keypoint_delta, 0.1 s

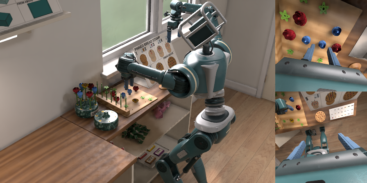R 243 838 2074, 0 100 0, 61 0 80, 110. L -41 1151 1996, 1 100 0, 61 -1 79, 42. Base. Camera 1229, 1 51 86, 100 -1 0

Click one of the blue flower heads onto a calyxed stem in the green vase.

R500500500 L500510502 B500500500
